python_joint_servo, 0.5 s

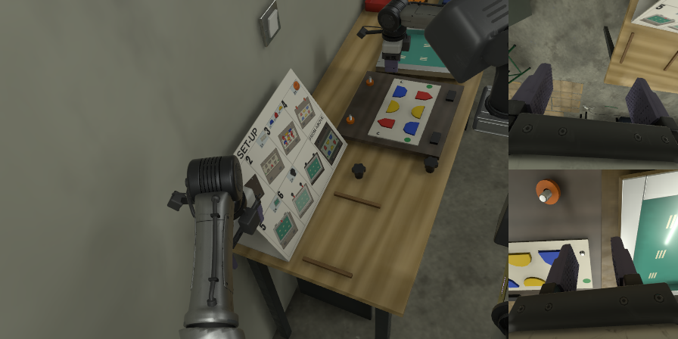R joints 65 69 -72 55 86 -81 -23, 492 -687 88, 0 0 -100, 13 -99 0, 43. L joints 101 36 -83 99 101 -102 64, 521 160 341, 0 0 -100, 0 -100 0, 94. Torso joints 319. Base. Camera 169 467 1041, 43 -49 -75, -87 -46 -20
right.servo_j([1.129, 1.204, -1.249, 0.962, 1.494, -1.406, -0.395])
right.gripper.move(0.043)
left.servo_j([1.764, 0.635, -1.455, 1.720, 1.763, -1.772, 1.114])
left.gripper.move(0.094)
torso.move(0.319)
base.move(0.000, 0.000, 0.000)

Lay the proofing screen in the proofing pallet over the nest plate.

right.servo_j([1.012, 1.339, -1.228, 0.971, 1.581, -1.333, -0.485])
left.servo_j([1.765, 0.635, -1.455, 1.719, 1.763, -1.773, 1.113])
